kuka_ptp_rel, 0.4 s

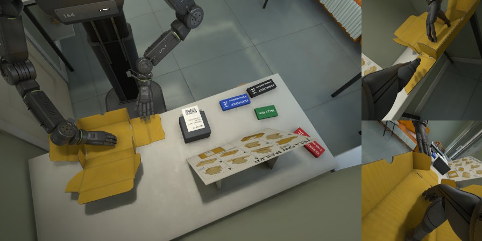R joints 16 26 -38 75 71 -60 -77, 415 -115 773, 1 4 -100, 4 100 4, 81, tips 12 -10 102, 18 89 104, 3 87 106, -11 90 102, -23 88 86. L joints -9 37 -59 109 -34 -50 71, 285 101 777, 13 -2 -99, -96 24 -13, 25, tips 46 -87 63, 23 -121 81, 3 -129 86, -14 -122 81, -33 -102 74. Torso joints 852. Base. Camera 792 156 1740, -37 9 -92, 23 97 0

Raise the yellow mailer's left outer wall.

R: PTP_REL {A1 -0.66, A2 1.84, A3 0.25, A4 4.96, A5 -0.75, A6 -1.22, A7 3.48}
R: GRIP(77.1)
R: SET_thumb({thumb_x 1.1, thumb_y -4.9, thumb_z -0.2})
R: SET_middle({middle_x -0.1, middle_y 7.6, middle_z -0.7})
L: PTP_REL {A1 9.36, A2 -0.78, A3 -2.50, A4 -6.94, A5 14.97, A6 3.49, A7 -8.94}
L: GRIP(25.3)
L: SET_index({index_x -0.1, index_y 1.0, index_z 0.3})
